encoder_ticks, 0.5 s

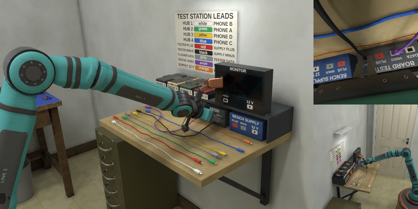R joints 7 19 99 41 5 -43, 987 -109 41, 84 -6 -53, 7 100 0, 9. Camera 67 -878 535, 59 74 -33, 77 -64 -7
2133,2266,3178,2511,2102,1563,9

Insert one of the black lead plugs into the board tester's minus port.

2134,2263,3180,2505,2104,1569,19
